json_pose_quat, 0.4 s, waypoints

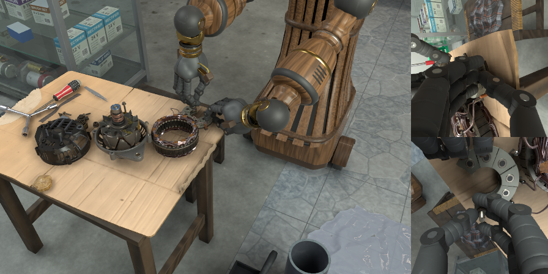R 491 -196 551, 0 0 -100, 91 -41 0, 8, tips 0 -10 144, 23 1 145, 0 15 147, -23 4 145. L 513 -111 526, -29 -79 -54, 20 50 -84, 0, tips 0 7 144, 23 -4 146, 0 -7 147, -23 -7 147. Camera 1271 288 1242, -64 -37 -68, -48 88 -2
{"right": {"position": [0.491, -0.196, 0.551], "rotation": [0.000, 0.839, 0.544, -0.001], "gripper": 0.008, "thumb": [0.000, -0.010, 0.144], "index": [0.023, 0.001, 0.145], "middle": [0.000, 0.015, 0.147], "ring": [-0.023, 0.004, 0.145]}, "left": {"position": [0.513, -0.111, 0.526], "rotation": [0.081, -0.163, -0.863, 0.471], "gripper": 0.000, "thumb": [0.000, 0.007, 0.144], "index": [0.023, -0.004, 0.146], "middle": [0.000, -0.007, 0.147], "ring": [-0.023, -0.007, 0.147]}}

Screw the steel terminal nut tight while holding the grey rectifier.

{"right": {"position": [0.492, -0.196, 0.550], "rotation": [0.001, 0.986, 0.167, 0.000], "gripper": 0.000, "thumb": [0.000, -0.004, 0.142], "index": [0.023, 0.000, 0.145], "middle": [0.000, 0.008, 0.145]}, "left": {"position": [0.513, -0.111, 0.524], "rotation": [0.083, -0.162, -0.864, 0.470], "thumb": [0.000, 0.005, 0.144], "middle": [0.000, -0.003, 0.146], "ring": [-0.023, -0.004, 0.146]}}
